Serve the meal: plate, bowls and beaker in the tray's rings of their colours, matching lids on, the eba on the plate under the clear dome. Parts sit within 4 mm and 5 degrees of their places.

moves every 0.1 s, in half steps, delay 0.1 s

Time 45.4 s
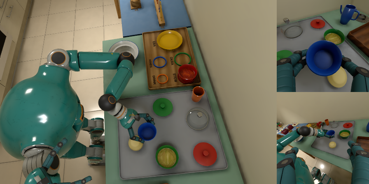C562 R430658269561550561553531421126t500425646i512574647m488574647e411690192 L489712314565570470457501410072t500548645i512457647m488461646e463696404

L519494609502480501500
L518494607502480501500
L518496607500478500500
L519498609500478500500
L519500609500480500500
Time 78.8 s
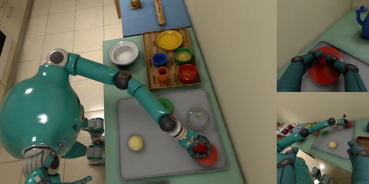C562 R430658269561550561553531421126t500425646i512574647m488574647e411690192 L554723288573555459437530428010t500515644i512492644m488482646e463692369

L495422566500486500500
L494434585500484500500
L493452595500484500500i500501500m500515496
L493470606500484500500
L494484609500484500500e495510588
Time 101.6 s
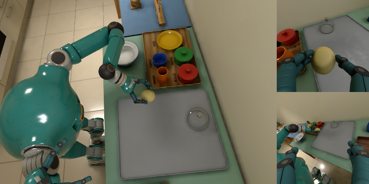C562 R430658269561550561553531421126t500425646i512574647m488574647e411690192 L492707356571569485469511405056t500539645i512469646m488463647e451681436

L534486598501482498500
L534490600500482500500
L536492600500482500500t500493500m500506499
L536494600502482501500
L534496600502482501500
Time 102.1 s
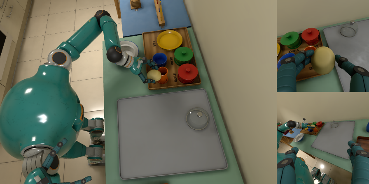C562 R430658269561550561553531421126t500425646i512574647m488574647e411690192 L502704386573569498487511402055t500539646i512469646m488463647e431674455

L534498600500482500500
L534502600500482500500
L536502600500482500500
L536504600501482498500
L534504600501482498500e465482513
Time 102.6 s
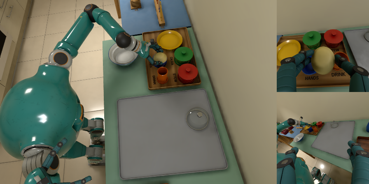C562 R430658269561550561553531421126t500425646i512574647m488574647e411690192 L511704413572569510503511401054t500538646i512469646m488463647e418670462

L534506600500484500500
L534508598500484500500
L534514598500482500500
L534520598500480500500
L533530595500482500500
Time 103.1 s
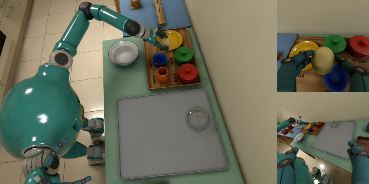C562 R430658269561550561553531421126t500425646i512574647m488574647e411690192 L519708441569569522519511403054t500538646i512469646m488464647e414669464

L532544588501482498500
L528552581503482499500
L524556573502484501500
L519554554500488500500
L511552534500492500500
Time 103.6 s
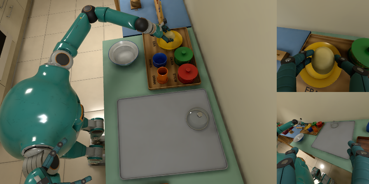C562 R430658269561550561553531421126t500425646i512574647m488574647e411690192 L526721461565569532533512406054t500538646i512469646m488464647e416675463

L505542517
L502530505e503506499
L500514500
hold
Lt500494499i500505499m500506499
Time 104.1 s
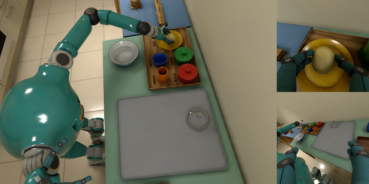C562 R430658269561550561553531421126t500425646i512574647m488574647e411690192 L527728464565568533535512407054t500538646i512469646m488464647e417677463

hold
L500500500
L499502497
L498504495
L500506496
L500508500
L500508500
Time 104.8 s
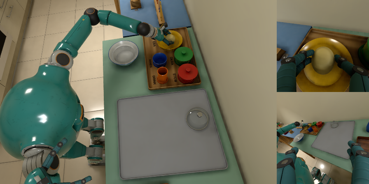C562 R430658269561550561553531421126t500425646i512574647m488574647e411690192 L527729463565569533534512407053t500537646i512470646m488464646e418678463

L498506499
L500504500
L500504500
L500504500
L500506500
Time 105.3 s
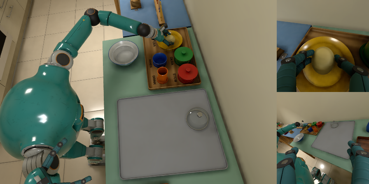C562 R430658269561550561553531421126t500425646i512574647m488574647e411690192 L527730463565568533535512407053t500537646i512470646m488464646e418679463

L500506500
L500498500i500503500
hold
L500500500
hold
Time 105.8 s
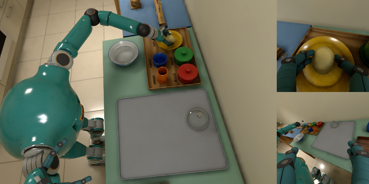C562 R430658269561550561553531421126t500425646i512574647m488574647e411690192 L527730463565569533534512407052t500537646i512471646m488465646e418679463

hold
hold
L500500500500502500500t500497500i500501500m500503500
L500500500500504500500t500501500i500501500m500500501
L500500500500506500500t500502500i500498500m500498500
L499500502500506500500t500503500i500497500m500497500
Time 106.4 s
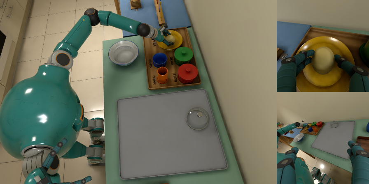C562 R430658269561550561553531421126t500425646i512574647m488574647e411690192 L527730463566568532533512406054t500538646i512470646m488464647e417678463

Lt500503500i500495500m500496500
L500500500498502499500t500507500i500488500m500493500
Lt500511500i500484500m500489500
Lt500508500m500492500
Li500492500
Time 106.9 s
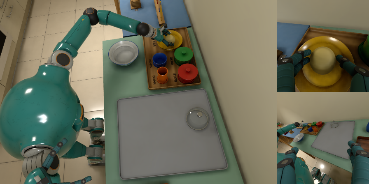C562 R430658269561550561553531421126t500425646i512574647m488574647e411690192 L527730463567569530530512405075t500548646i512456647m488454647e416678463

L500498500
L496488499
L489474494
L482456485
L480444473502504501500t500495500i500504500m500504500
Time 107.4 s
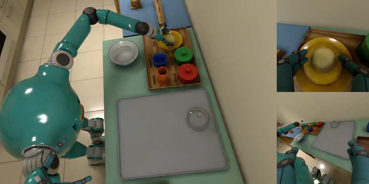C562 R430658269561550561553531421126t500425646i512574647m488574647e411690192 L526728463567568530530512405081t500550646i512451647m488452647e415676464

L485444454503508499500t500487500i500512500m500512500
L493452433503512499500i500512500
L504462414503516497500i500512500m500512500
L511470400505520498500t500490500i500512500m500511500
L513476394505522498500t500497500i500502500m500502500
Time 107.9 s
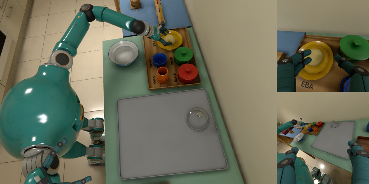C562 R430658269561550561553531421126t500425646i512574647m488574647e411690192 L523714448570567525522513403057t500538646i512463647m488463647e415672464

L513478394505522498500t500493499i500504499m500504499
L515478395503522497500t500499500i500501500m500501500e544508478
L515476395504522495500t500496499i500504499m500504499
L513478394504522495500t500498500i500503500m500503500
L513482394505522498500t500497500i500501500m500502500
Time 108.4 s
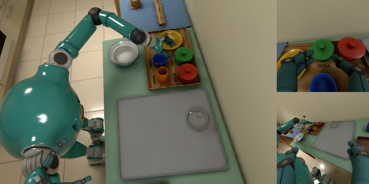C562 R430658269561550561553531421126t500425646i512574647m488574647e411690192 L528708416576564513501518402043t500531645i512471646m488470646e429676457

L515480395503522497500t500494499i500503500m500503500
L514484392504522495500t500498500i500501500m500501500
L514490392504522495500t500501500
L514492392504522495500m500499500
L516494393504520495500
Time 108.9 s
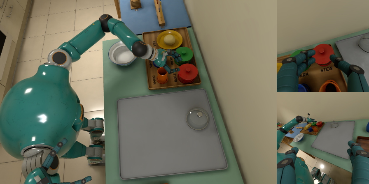C562 R430658269561550561553531421126t500425646i512574647m488574647e411690192 L532704387579561499482522404038t500528645i512473646m488473646e443680445

L514496392504520495500e547506447
L514498392502522494500
L513498394501522496500
L513498394501522496500
L515500395502520494500
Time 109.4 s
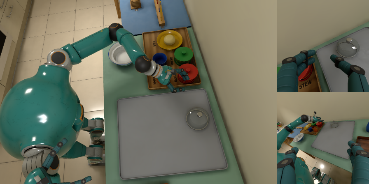C562 R430658269561550561553531421126t500425646i512574647m488574647e411690192 L536703358580558485465526410039t500529645i512473646m488472646e455682429

L514500399502520494500
L512502409502518494500
L515508429501514496500
L519516449501510498500
L519520471
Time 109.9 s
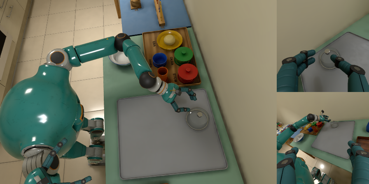C562 R430658269561550561553531421126t500425646i512574647m488574647e411690192 L541704334579555474452530417039t500529645i512473646m488472646e462684414

L516520487501502498500
L508514496
hold
hold
hold
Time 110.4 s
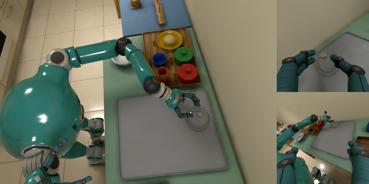C562 R430658269561550561553531421126t500425646i512574647m488574647e411690192 L543707331579555473451531418039t500529645i512473646m488472646e462686412

L507506498
L514516497
L522526493
L527532491497500501500
L527534491
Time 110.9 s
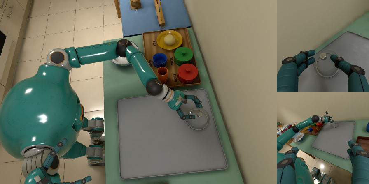C562 R430658269561550561553531421126t500425646i512574647m488574647e411690192 L548712330579555473451530418039t500529645i512473646m488472646e463688409

L522530493t500497500i500503500m500504500
L517522495t500489500i500511500m500511500
L512516496t500489500m500511500
L508510496t500489500i500511500m500511500
L503504499t500498499i500502499m500502499
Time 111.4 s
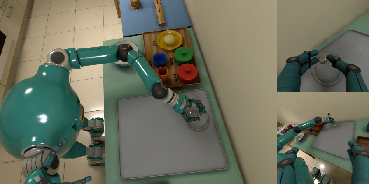C562 R430658269561550561553531421126t500425646i512574647m488574647e411690192 L552718329579555473451530418020t500519645i512482646m488481646e463691406

Lt500494498i500504499m500505498
Lt500490495i500506497m500509496
Lt500489496i500507498m500510497
Li500506498m500511497
hold
Lt500491497m500512496
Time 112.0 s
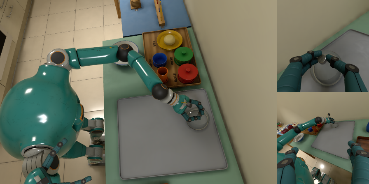C562 R430658269561550561553531421126t500425646i512574647m488574647e411690192 L552718329579555473451530418011t500515644i512491643m488481646e463691406

Lm500513496
hold
L500498500
L500486500
L499472504500498500500
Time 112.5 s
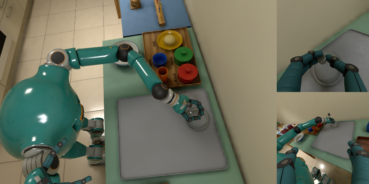C562 R430658269561550561553531421126t500425646i512574647m488574647e411690192 L552718329579555473451530418011t500515644i512492643m488481647e463691406

L498462518500496500500
L493458536500494500500
L489458558500490500500
L486462578500486500500
L483462592500482500500
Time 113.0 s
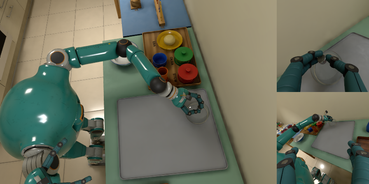C562 R430658269561550561553531421126t500425646i512574647m488574647e411690192 L550707338581555478456529415011t500515644i512492643m488481647e462685415

L481460598500482500500
L481462598500482500500
L482466600500482500500
L482470602502482501500
L483474605502482501500
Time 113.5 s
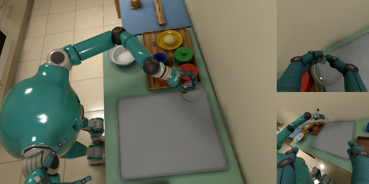C562 R430658269561550561553531421126t500425646i512574647m488574647e411690192 L545698365583554491471529409011t500515644i512492643m488481647e454680432

L481478604500482500500i500501500m500514495
L481482604500480500500e456478556
L483486605500480500500
L483490605500482500500
L480496606500482500500
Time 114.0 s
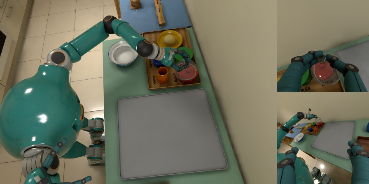C562 R430658269561550561553531421126t500425646i512574647m488574647e411690192 L539692393584554506487529405010t500515644i512493643m488481647e442675447

L480498606500482500500
L482500606499482502500
L482502606502482501500
L482506606502480501500
L481510604500480500500
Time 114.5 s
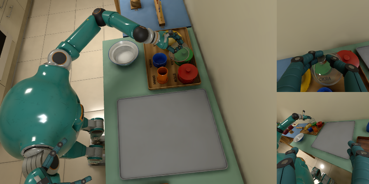C562 R430658269561550561553531421126t500425646i512574647m488574647e411690192 L534692422582554520503530405010t500515644i512493643m488481647e427672457

L481510604500482500500
L481512604500482500500e449480524
L481514604500482500500e454482520
L483520598500482500500e460484515
L487530581500486500500e472496511
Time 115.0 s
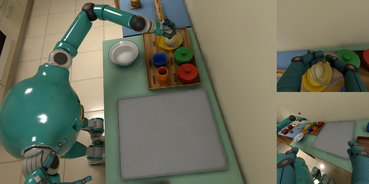C562 R430658269561550561553531421126t500425646i512574647m488574647e411690192 L528696450577554533519529406010t500515644i512493643m488481647e415668463

L491542559500490500500e480500508
L494556534502494501500e490508505
L496560516e497514503
L499550504e501520503
L500534500e502512501
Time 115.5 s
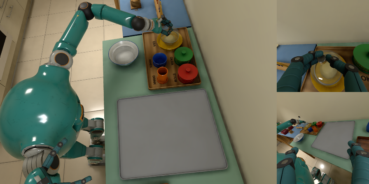C562 R430658269561550561553531421126t500425646i512574647m488574647e411690192 L526707462575554538525530408010t500515644i512493643m488481647e413670464

L500516500
hold
L501500498
hold
L500500500498500499500
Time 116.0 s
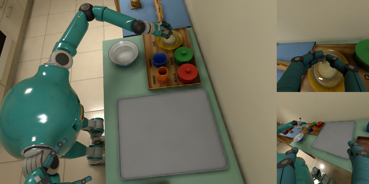C562 R430658269561550561553531421126t500425646i512574647m488574647e411690192 L526712462575554538525530408010t500515644i512493643m488481647e413671464

hold
L500500500500500500500
L502504501503500503500
L504508501
L502512501
